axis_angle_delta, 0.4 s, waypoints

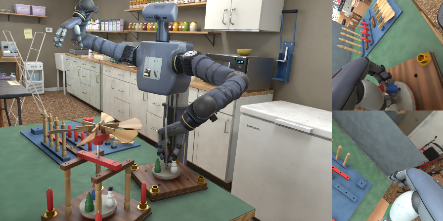R 462 -228 412, 0 0 -100, 100 0 0, 96, tips 15 -12 123, 21 106 124, 4 106 125, -13 107 122, -28 104 102. L 535 480 77, 29 0 -96, -2 100 0, 14, tips 15 -32 124, 24 -61 125, 6 -61 125, -10 -43 56, -22 -42 51. Base. Camera 1236 1057 466, -74 -63 -24, -66 75 5

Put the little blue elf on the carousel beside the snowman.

right position: 0.0 0.0 0.0
left position: -0.1 0.1 -0.8; gripper: 0.0; thumb: 0.1 -0.8 -0.2; index: -0.1 0.5 -0.1; middle: 0.1 0.4 -0.2; ring: 0.0 0.0 0.0; little: 0.0 0.0 0.0
base: 0.0 0.0 0.0
